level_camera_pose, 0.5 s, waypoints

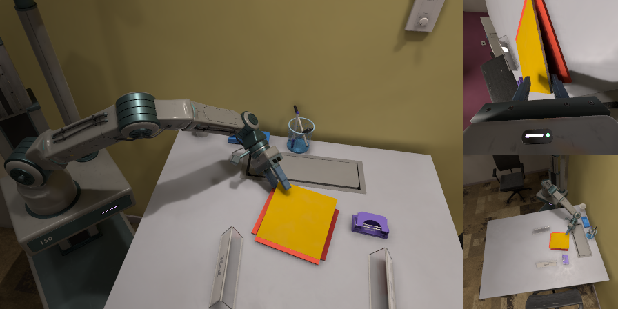R 155 818 692, 51 54 -67, -33 84 43, 43. Camera 861, 0 70 71, 100 0 0
R539705423551554433467584543043

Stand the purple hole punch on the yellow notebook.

R531695429551554433467584543061
